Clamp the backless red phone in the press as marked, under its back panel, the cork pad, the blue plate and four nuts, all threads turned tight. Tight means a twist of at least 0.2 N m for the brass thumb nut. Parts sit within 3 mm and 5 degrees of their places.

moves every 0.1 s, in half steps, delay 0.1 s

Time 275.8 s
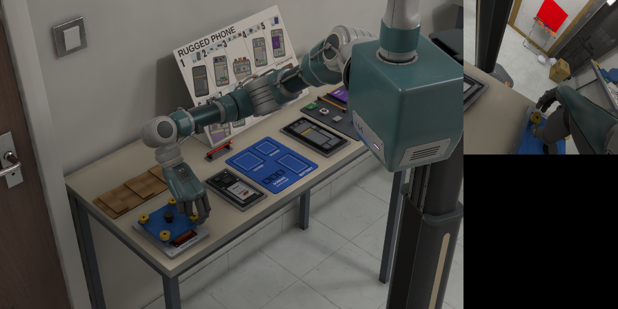C537 R470782575500600499562499422032t515523624i524571625m506571625r490540566l479539559e517739638

hold
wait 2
R502500498500498500500t500502500
Rt501506499i500498500m500497499r500500499
R502500498500496500500t500501500i500501500m500499500r500501500
R502500498t501505499i500498500m500497499r500500499
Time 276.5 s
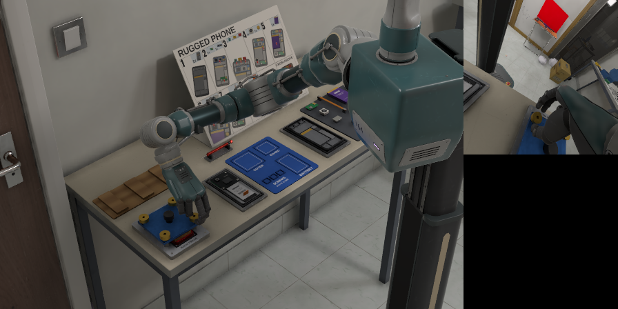C537 R470783574500600499563499422030t515525624i524570625m506570625r490540566l479539559e517739638

R502502498500496500500t500497501i500500501m500500501r500500501
R502504498500496500500i500499500
R502506498500496500500
R502504498502496500500
R502502498502496502500
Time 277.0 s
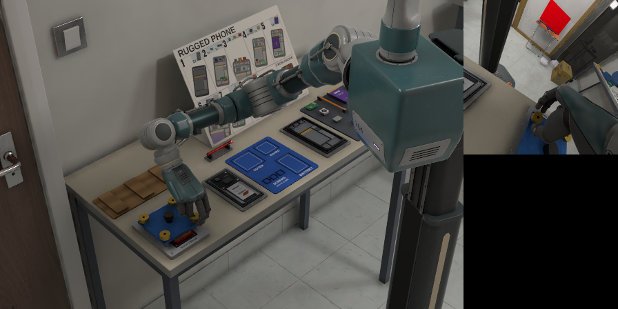C537 R470784574500600499566499425029t515524625i524569625m506569626r490540566l479539559e516739637

R502500500500496502500
R504498501
hold
hold
hold
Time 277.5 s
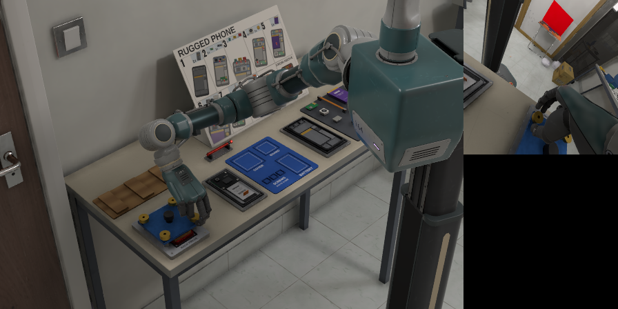C537 R470784574500600499568500426030t515524625i524569625m506569626r490540566l479539559e516739637

R502500498t500506500i500496501m500494500
R502502498500502498500
R502502498500506498500t500506500i500495500m500494500
R502500498500510500500t500501500i500493500
R502500498500518500500i500493499m500499499
R502500498502530500500i500494499
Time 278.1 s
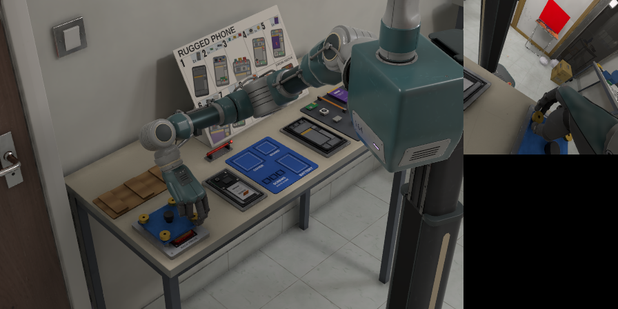C537 R470784574501600499564499423021t515527625i524563626m506564626r490540566l479539559e516740638

R502500500502558500500t501508498i499498499m500496499r500500499
R502498500500588502500t502516496i499496498m500493498r500500497l500500498
R502498500500602502500t503521494i498493498m499490497l501500497e580510546
R502498498500604502500t503521494i498491497m499489496r500500497
R500498498500604502500t504519494i498490497m499488495r500500497l501501497e579518522
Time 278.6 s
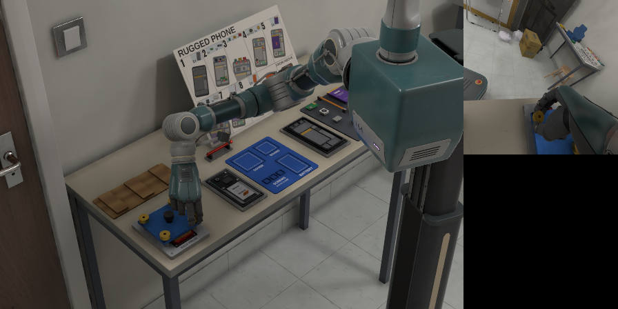C537 R470784575501600500500500400017t513530624i524562626m506564626r490540564l479539557e529741646

R500498498502606502500t506519494r500500497
R500498500502606502500r500500497l500500498e578548472
R498498502500606502500t508519494i498492497r500500497l500500498
R498498502500606500500
R500496502502602500500t509519494r500501497l500501498
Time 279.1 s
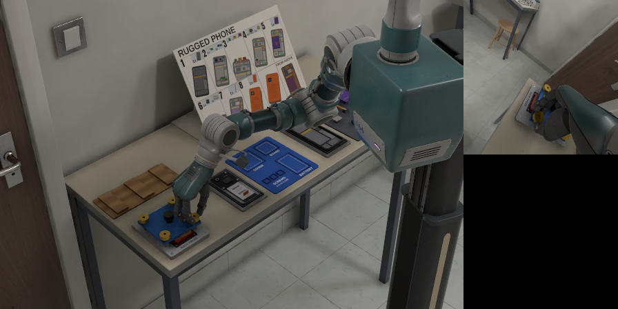C537 R470784574500600499414500450016t510531624i525561625m506564626r490540559l479540553e553755638

R500496502504574501500
R502496498502542500500t512518494i497488496m500491496
R502498498502520500500t512519494r500501499l500501499
hold
hold
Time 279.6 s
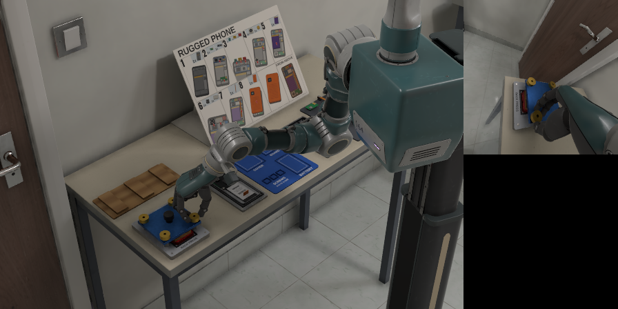C537 R470784575500600499401500486015t512531624i525563626m506560624r490541557l478541552e558762626

R503498497500522500500t511519494m500494498r499501499
R505498497500542500500
R505498495502548500500i496487495m500496498r499502499
R503498495502544500500
R503498497500532500500
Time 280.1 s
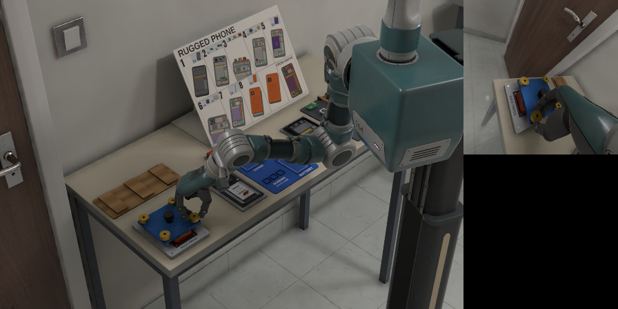C537 R470784575500600500401500513016t511531624i525563626m506560625r490543556l478542551e560765617

R503498497500516500500t514519494m499493498
R503498495500506500500
Ri498486495m500497499
hold
hold
R502498492500496500500t507510498i499492498m500499500
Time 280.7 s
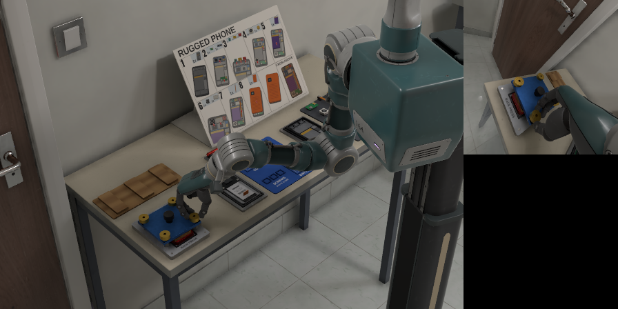C537 R470784576500600500403500524014t512532624i524563626m506557624r489543556l478542551e560767612

R502498492500490500500t499500500i499500500
R502496492500482500500t500499500i500501500m499501500
R502494492498470500500t501498500i499502500m500501500
R501488494498440500500t502498500i500502500m500502500
R501486494500410500500t501498500i500502500m500502500
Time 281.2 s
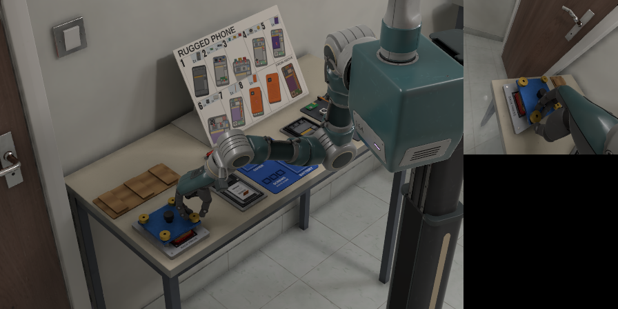C537 R470784575500600500400500507019t511529624i524566626m505560625r489543556l478542551e560766616

R503486497500396498500t502493500i500507500m500510500r500498504l501498502
R502490498498392498500t502494500i500505500m501512500r500499503l501497503
R502494500498392500500t503495500m501509500r500498507l500498505e437422599
R500496498498394500500r500500504l500499504
R500498498498394498500r500500504e425440543
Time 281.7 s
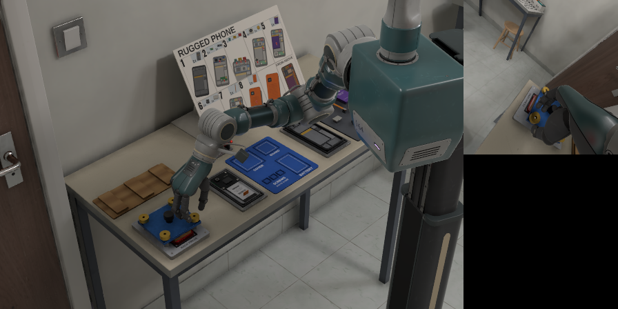C537 R470781574500600501436500423034t514522624i524572626m506572625r490541561l478539555e547750644

R500498500498394498500r500500502l501500502
R502498498496394499500r500500502l501500502e423474489
R502498498496394499500r500500502
R502498498498394498500l500500502
R502498498500398498500r500499501
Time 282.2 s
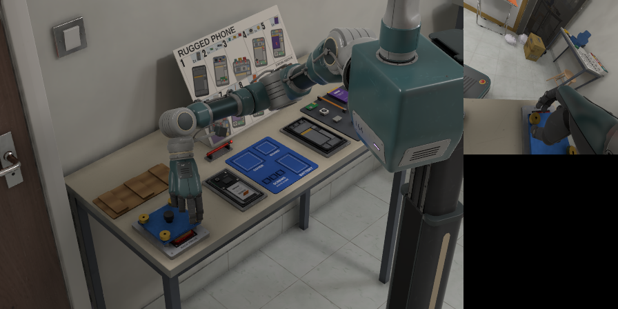C537 R470781574500600500527500404034t515522624i524572626m506572625r490541565l479539559e527740646

R502498498500426498500
R502498498500460500500r500499501
R504498501500482500500
hold
R502500498500498500500
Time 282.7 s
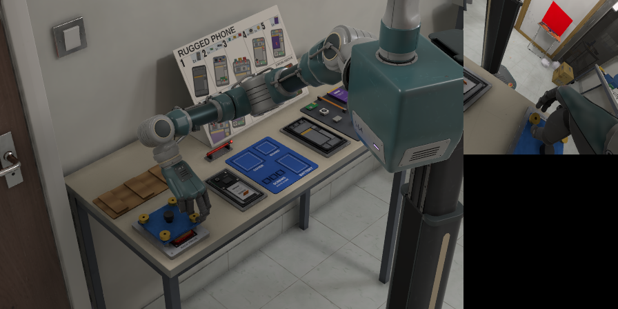C537 R470781574500600500568500427034t515522624i524572626m506572625r490540566l478539560e515738638

R500500498
hold
hold
Rt500503500i500495499m500498500
Rt500508500i500489499m500493500
Rt500512500i500487499m500489500
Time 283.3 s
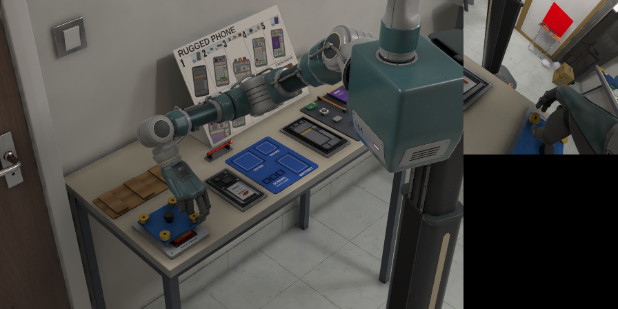C537 R470781574500600500568500427031t515523624i524569626m506571625r490540566l478539560e515738638

Rt500511500i500490500m500489500
Rt500504500i500496500m500496500
Rt500504500i500498500m500496500
Rt501503499i500498500m500499500
Rt501512496i499494498m500495498r500500498l501501498
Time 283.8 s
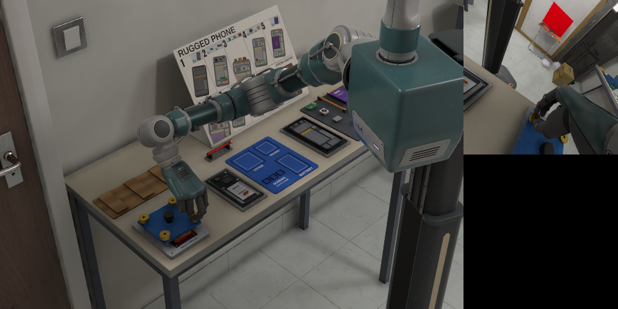C537 R470781574500600500568500427010t515534624i524558625m506560625r490540566l478539560e515738638

Rt500501500i500499500m500499500r501500500l501500500
R502500500t501507498i499497499m500497499r500500499l501500499
R500504500500502500500t499495502i501503501m500501501r500500501l500500501
R500512502t500501500i500499500m500499500
R497518503t499495502i501503501m500501501
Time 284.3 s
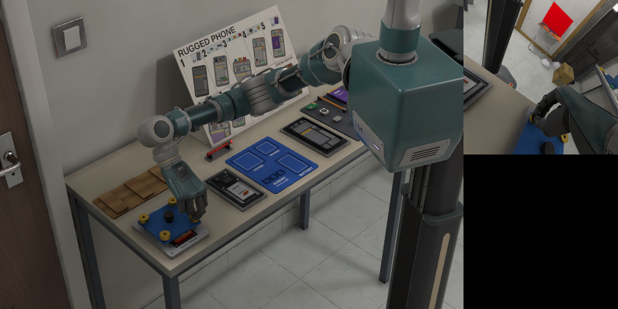C537 R470781575501600500568499426000t516541623i523555624m506557624r490540565l479539559e515738638

R497524505502504500500t499495502
R496532509502510500500t499494502i501504501m500501501
R496538509502520500500t499492502
R496542509502534500500t499491502
R498542510504554501500t499490503i500504502
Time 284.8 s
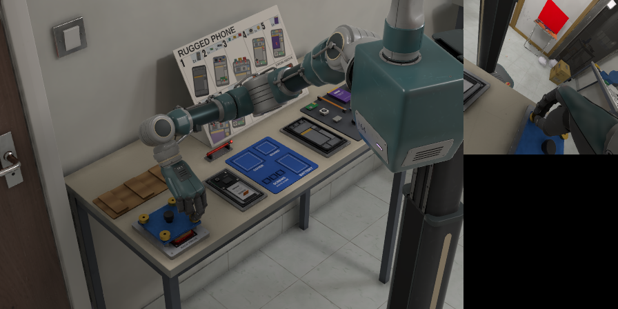C537 R469781575500600498562499422000t515542623i524556624m507558625r490540566l479539560e516738639

R498542510504570499500t500489503
R500542510504578499500t502496501i500503501m499498500e570516536
R500542510506582499500t504502500i500501500m499495499r500500498l500500498e575516533
R500542510507584497500t505506498i500499499m498493498r500500497l501500497
R499542512505584497500t507510497i499498499m498490498
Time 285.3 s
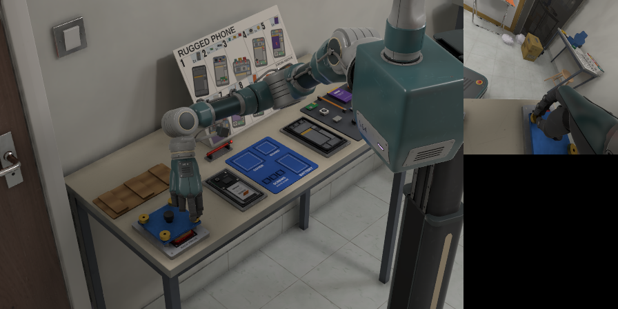C537 R470782575499600498508498400002t509541622i523554624m508563624r490540566l479539559e530740648

R499540512505584497500t507513495i499496498m498487497r500500497l501501497
R502540511505586497500t509516494i499495498m498485496r500500497e575536492
R501538513507586497500t507514494l500500498e578550470
R505534515507584497500t505509496i500499501m498487496r500500497l500500498e576558451
R507532516507582495500t505503499i500503502m498490497l500500498
